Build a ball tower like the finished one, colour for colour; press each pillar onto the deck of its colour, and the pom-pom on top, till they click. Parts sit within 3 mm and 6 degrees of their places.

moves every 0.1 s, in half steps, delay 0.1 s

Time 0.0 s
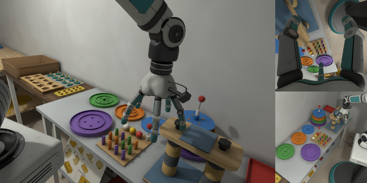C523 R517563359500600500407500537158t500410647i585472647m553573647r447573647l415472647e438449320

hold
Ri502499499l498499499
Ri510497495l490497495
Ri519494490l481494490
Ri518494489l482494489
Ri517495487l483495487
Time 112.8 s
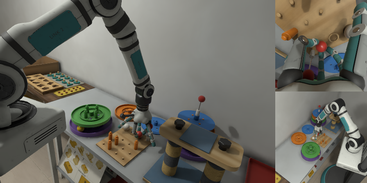C523 R513631427500600500556500583031t500476646i605466636m514519646r487519646l397467637e469483392

R498490498i494502504m496496498l506502504
R496476498i494502504r504494497
R490456499i494502504l504501502
R478438502500502500500l504501502
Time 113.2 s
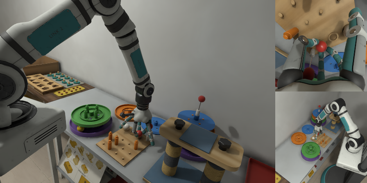C523 R513628427500600501556499583031t500476646i597468641m514519646r487519646l403468642e467480390

R453430505498506500500l504501502
R427432506498510502500l504501502
R411442508498512502500
R404452510498514502500t500508497m496495498r504493497l503501501
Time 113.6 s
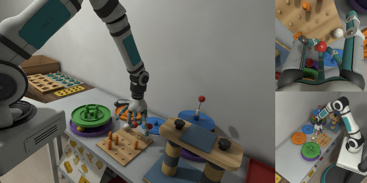C523 R501614428500600500561500579031t500476646i594470643m514519646r487519646l408470644e454468387

R400460509498514504500t500508496
R398466509498514504500m496494497
R396472511498516504500r505493496
R396476511498516504500
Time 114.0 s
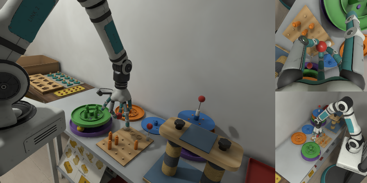C523 R480606431499600498569502572031t500477646i594470643m514519646r487519647l411471645e441461384

R396482511500516504500
R394486511500516504500
R394490509500514504500
R394496509498514504500
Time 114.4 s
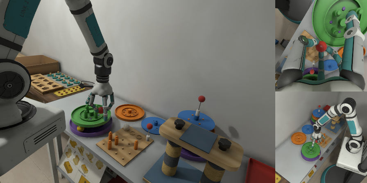C523 R457602434497600497577504563031t500476646i594470643m514519646r487519646l411471645e430457382

R394504511498514504500
R398512511500510502500
R419526507
R443538504502502502500
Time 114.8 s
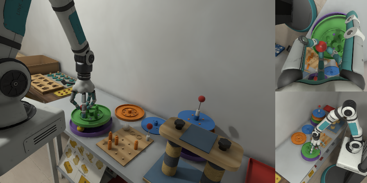C523 R434604436496600496582506557031t500476646i594470643m514519646r487519646l411471645e422457385

R472538501
R492528499
R500514498
hold
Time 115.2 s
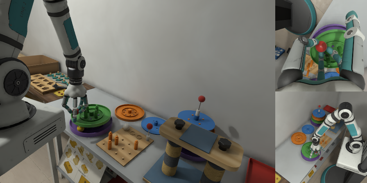C523 R429611437495600496583506556031t500476646i594470643m514519646r487519646l411471645e422459391

R502498498
hold
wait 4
R502498496
hold
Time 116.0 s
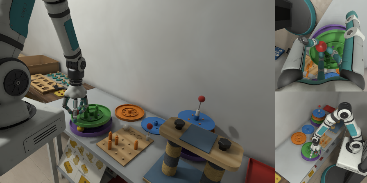C523 R429611437495600497583506556031t500476646i594470643m514519646r487519646l411471645e422460391

hold
hold
R502514496
R502528496
R502526496
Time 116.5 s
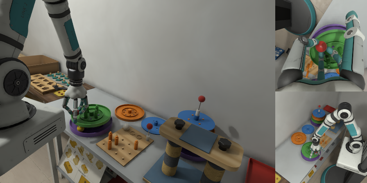C523 R429613437495600497583506556031t500476646i594470643m514519646r487519646l411471645e423460392

R502516498t500506498m497496498r503495498
R500508498t500502499m499499499r501498499
R500504496t500499500m500501500r500501500
Rr500501500
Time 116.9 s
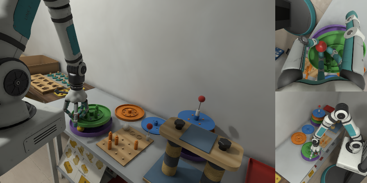C523 R429617437495600497583506556032t500475646i594470643m514520646r486519647l411471645e424463396

Rm501501500r500501500
Rt500499500r499501500
Rt500497500m502502500r498502500
Rm502502500
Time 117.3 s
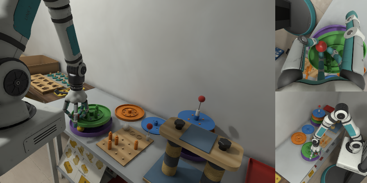C523 R429617437495600497583506556035t500474646i594470643m515521646r486520647l411471645e424463396

Rt500498500i509497494m502502500r498503500l489497494
Rt500499500i511496493m501502500r498502500l484495491
R502490498t500499500i511496492l484495490
R502478498i509497493r499501500l488496491
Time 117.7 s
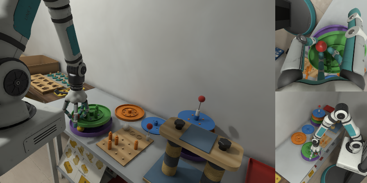C523 R429617437495600497583506556041t500471646i602467638m517523646r483523647l398467638e423462395

R504460498i508498493l492497493
R512450505i506498494
R536450524500498500500l497499497
R560458543500496500500t500501500i504499496m499499500r501498500l498500498
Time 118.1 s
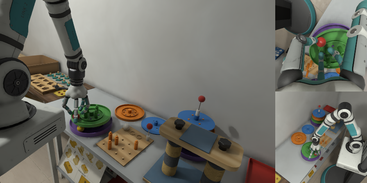C523 R431609438495600497582506556043t500471646i609465633m517524646r483524647l389463630e423459389

R577472555500494500500t500505500m497496500r503496500
R582486559500490498500r503496500
R584496561502490496500t500504500m497496500r503496500
R586500562502490496500t500503499i503499497m499498499r502497499l501500501
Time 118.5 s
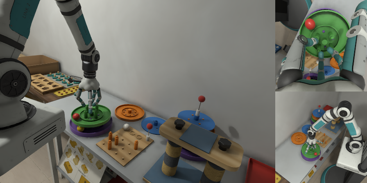C523 R447604450496600497579505561034t500475646i609465633m515520647r485520647l387464629e430462393

R586506560502488498500t500501500i504499496m500499500r501499500l500499500
R586510562502488498500t500502499m499499499r501498499l500500501
R584514561502490496500t500504498i502499498m497497498r503496498l503501503
R584516561502490496500t500499500i504498496m500501500r501500500l500501500
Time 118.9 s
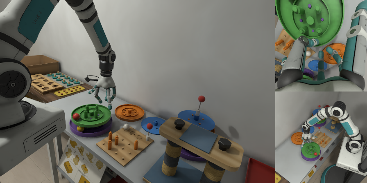C523 R466606464497600497574504568029t500478646i609465633m514519646r487518646l387463629e439471402

R584520559504490496500t500502500i503499497m499499500r501498499l501500500
R582524559504488496500t500503499m499498499r501498499
R580530557502490496500t500502499m499498499r501499499l498499498
R576536557502492498500t500497501m501501501r498502501l498499498
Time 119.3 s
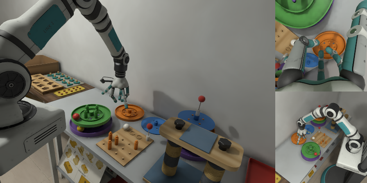C523 R484611477499600499568501574024t500481645i609465633m512517645r488515645l392465634e449484411

R567544547502494498500t500494502m503503502r497505502
R552546536i502499498l496499496
R530538521l496499496
R511526509
